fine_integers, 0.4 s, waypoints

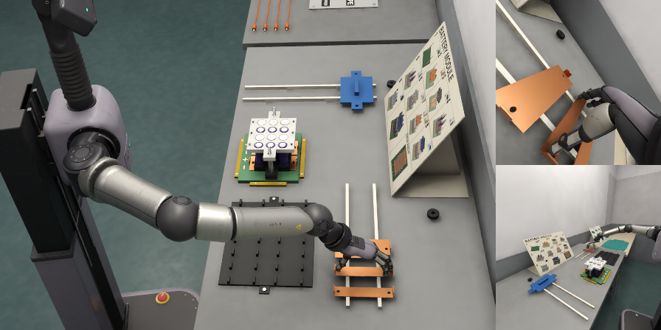R 653 -318 28, 2 -1 -100, 99 -11 2, 81, tips 15 -13 102, 17 88 104, 3 101 103, -11 89 102. Base. Camera 436 -1301 1263, -1 74 -67, 99 -7 -9
65286,-31847,2771,23233,20854,90,8060,1484,-1320,10159,1734,8783,10432,336,10065,10278,-1057,8928,10226,0,0,0

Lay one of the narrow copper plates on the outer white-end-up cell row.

63709,-26866,7377,23231,20850,100,8060,1681,-2881,9304,1728,8789,10428,231,11699,9396,-1062,8922,10231,-4,17,-1
